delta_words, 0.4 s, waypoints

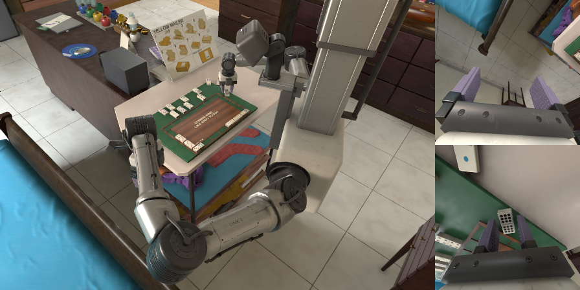R 86 972 1369, 0 100 0, 99 0 12, 36. L -179 707 565, 0 100 0, 32 0 95, 94. Base. Camera 1010, 2 72 70, 100 -3 0

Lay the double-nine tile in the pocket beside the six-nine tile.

R down 10 tipaway 0 close 18 B500499500
